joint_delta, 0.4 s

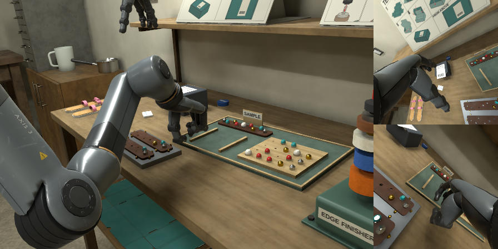R joints 2 34 -13 119 12 -78 37, 539 -293 49, 3 -1 -100, 98 -18 3, 8, tips 17 29 107, 25 63 109, 6 43 74, -13 40 66. L joints 103 30 -70 68 -109 82 -120, 618 -94 323, 0 0 -100, -100 0 0, 96, tips 17 13 122, 29 -106 123, 6 -107 125, -18 -107 121. Torso joints 650. Camera -114 -773 392, 75 56 -35, 57 -82 -8

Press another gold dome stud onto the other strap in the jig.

R481587612432686588343499t500500500i500500500m500500500r500500500 L500500500499500501499500
